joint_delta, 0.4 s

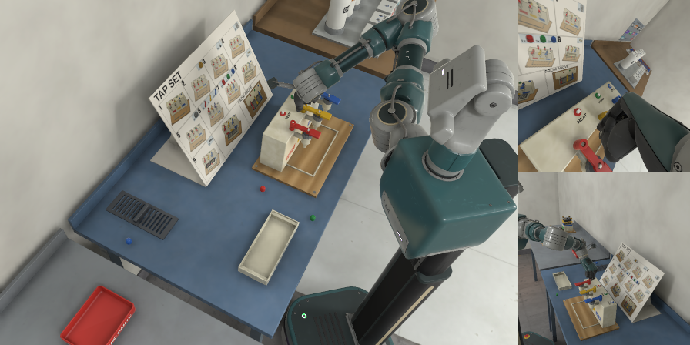R joints 68 125 -96 137 51 -89 132, 146 -513 1025, -2 0 -100, -36 -93 1, 0, tips 21 44 81, 18 46 124, 6 44 74, -10 40 66, -22 38 60. Torso joints 798. Base. Camera 562 429 2042, -19 -57 -80, -97 22 7

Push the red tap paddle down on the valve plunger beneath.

R504447498527500463571500t501500500i499503501m500500500r500500500l500500500 B500500500
